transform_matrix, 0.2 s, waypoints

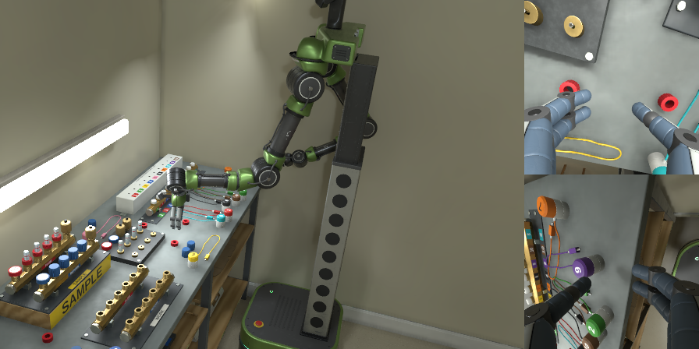R 300 -196 65, 57 0 -82, -81 -18 -56, 50, tips 0 -34 145, 12 33 147, -12 33 147. L 499 354 66, 0 0 -100, 18 -98 0, 50, tips 0 34 145, 12 -33 147, -12 -33 147. Base. Camera -162 2007 1119, 18 -89 -41, -96 -24 10
right matrix: 0.146 -0.807 0.572 0.300 -0.985 -0.175 0.004 -0.196 0.097 -0.564 -0.820 0.065; gripper: 0.050; thumb: 0.000 -0.034 0.145; index: 0.012 0.033 0.147; middle: -0.012 0.033 0.147
left matrix: 0.984 0.178 -0.002 0.499 0.178 -0.984 0.001 0.354 -0.002 -0.002 -1.000 0.066; gripper: 0.050; thumb: 0.000 0.034 0.145; index: 0.012 -0.033 0.147; middle: -0.012 -0.033 0.147
base: 0.000 0.000 0.000

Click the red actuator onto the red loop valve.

right matrix: 0.145 -0.807 0.572 0.300 -0.985 -0.174 0.003 -0.196 0.097 -0.564 -0.820 0.065; thumb: 0.000 -0.033 0.145
left matrix: 0.984 0.178 -0.003 0.499 0.178 -0.984 0.001 0.354 -0.003 -0.002 -1.000 0.065
